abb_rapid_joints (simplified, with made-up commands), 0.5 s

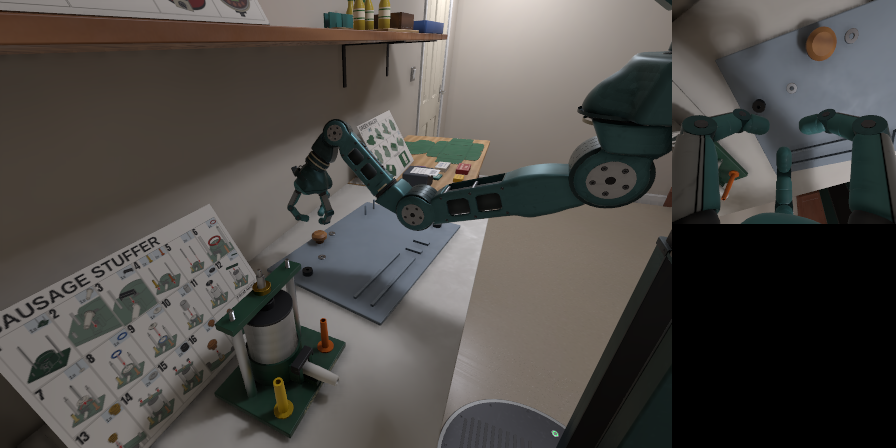R joints 4 61 72 24 -99 153, 667 -1 999, 0 0 -100, -84 -55 0, 38, tips 0 -27 137, 24 14 137, -23 14 136. Torso joints 578. Base. Camera 238 673 1414, 42 -77 -47, -89 -46 -5
MoveAbsJ [4.3,60.9,72.2,23.6,-98.8,153.3], v10, fine, tool0;
g_MoveTo 37.6;
Set_thumb [0.0,-26.9,136.5];
Set_index [23.7,13.7,136.6];
Set_middle [-23.4,13.5,136.2];
Set_torso [577.9];
Set_base [0.0,0.0,0.0];

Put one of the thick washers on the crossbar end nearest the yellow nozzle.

MoveAbsJ [13.1,61.6,56.9,16.1,-81.3,158.0], v300, fine, tool0;
Set_thumb [0.0,-26.8,136.6];
Set_index [23.8,13.6,136.5];
Set_middle [-23.4,13.8,136.2];
